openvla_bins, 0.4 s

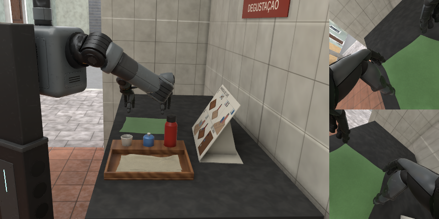R -10 0 1675, -6 96 28, 3 -28 96, 84, tips 16 -3 124, 28 96 125, 6 97 125, -17 97 121. L -199 -9 1681, -4 96 28, -3 28 -96, 84, tips 17 4 124, 28 -97 125, 6 -97 125, -17 -97 121. Base. Camera 577, 4 -96 -29

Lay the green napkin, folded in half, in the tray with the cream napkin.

127 159 136 123 128 128 222 128 128 128 128 128 128 128 128 128 128 128 128 126 158 137 123 128 128 222 128 128 128 128 128 128 128 128 128 128 128 128 128 128 128
